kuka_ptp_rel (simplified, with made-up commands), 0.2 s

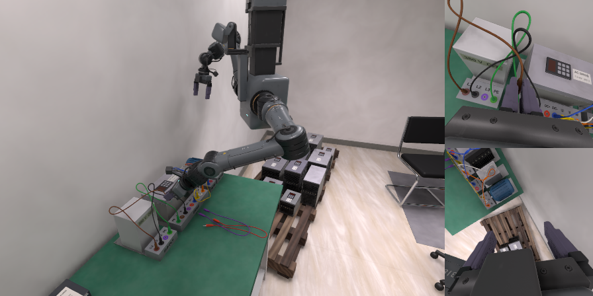R joints -1 141 46 138 -53 48 146, 312 -185 483, 18 5 -98, 61 -79 7, 94. L joints 85 87 -105 110 -24 2 -95, 524 399 203, 64 -37 -67, -44 -89 8, 10. Torso joints 513. Base. Camera 417 1217 817, -14 -88 -45, -99 17 -2

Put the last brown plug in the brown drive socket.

R: PTP_REL {A1 -0.02, A2 0.02, A3 -0.03, A4 -0.05, A5 -0.02, A6 -0.03, A7 -0.06}
L: PTP_REL {A1 -8.91, A2 -0.22, A3 -6.83, A4 -0.67, A5 24.68, A6 3.44, A7 -7.66}
L: GRIP(0.1)
